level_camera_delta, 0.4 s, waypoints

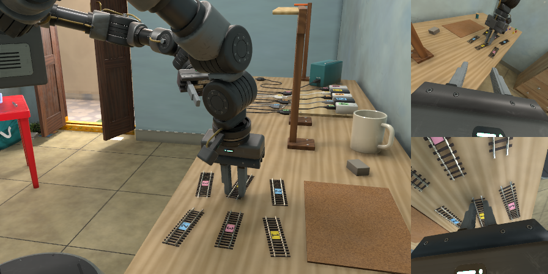R 58 360 706, 8 97 21, -94 0 34, 18. L 7 257 1015, 29 39 -87, -95 0 -32, 52. Camera 376, 0 33 94, 100 0 0

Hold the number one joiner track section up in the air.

R498467531500494500483 L500500500
